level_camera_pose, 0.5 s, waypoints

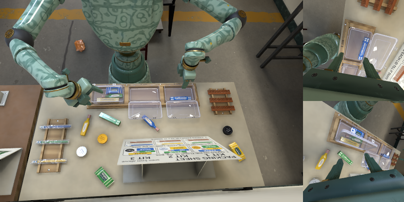R -206 720 373, 36 89 28, 69 -46 56, 66. L 202 754 496, -1 100 -1, 6 -1 -100, 60. Base. Camera 883, 5 89 45, 100 -6 0
R449680343536589528569454556066 L550689374499600499506499400060 B500500500

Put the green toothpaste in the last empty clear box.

R450684339507593537516463591046 L550689374499600499506500400060
